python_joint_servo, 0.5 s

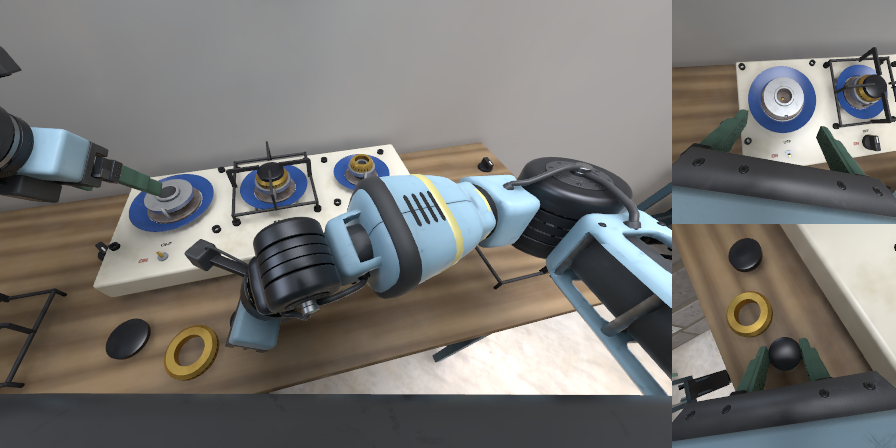R joints 109 6 -90 118 -113 66 27, 321 144 32, 3 51 -86, 100 -6 0, 42. L joints 125 75 -76 132 -100 85 52, 467 319 171, 50 -4 -87, -9 -100 -1, 96. Torso joints 375. Base. Head 0 52. Camera 201 0 420, 62 0 -79, 0 -100 0
right.servo_j([1.909, 0.111, -1.578, 2.057, -1.971, 1.144, 0.472])
right.gripper.move(0.042)
left.servo_j([2.178, 1.305, -1.327, 2.298, -1.743, 1.487, 0.901])
left.gripper.move(0.096)
torso.move(0.375)
base.move(0.000, 0.000, 0.000)
head.move(0.002, 0.908)

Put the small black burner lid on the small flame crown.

right.servo_j([2.037, 0.251, -1.438, 2.056, -1.831, 1.237, 0.560])
right.gripper.move(0.031)
left.servo_j([2.179, 1.305, -1.326, 2.298, -1.742, 1.487, 0.901])
head.move(0.005, 0.908)
